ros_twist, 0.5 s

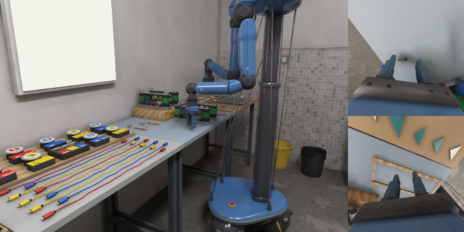R 286 -461 161, 0 0 -100, -98 -17 0, 34. L 356 202 35, 0 0 -100, 55 -84 0, 54. Base. Camera 197 1708 456, 17 -96 -23, -98 -17 -1

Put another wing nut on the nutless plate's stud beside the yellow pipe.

right_twist: {linear: {x: 0.000, y: 0.000, z: 0.000}, angular: {x: 0.00, y: 0.00, z: 0.00}}
right_gripper: {position: 0.034}
left_twist: {linear: {x: 0.002, y: 0.001, z: -0.030}, angular: {x: 0.00, y: 0.01, z: 0.03}}
left_gripper: {position: 0.014}
cmd_vel: {linear: {x: 0.000, y: 0.000}, angular: {z: 0.000}}
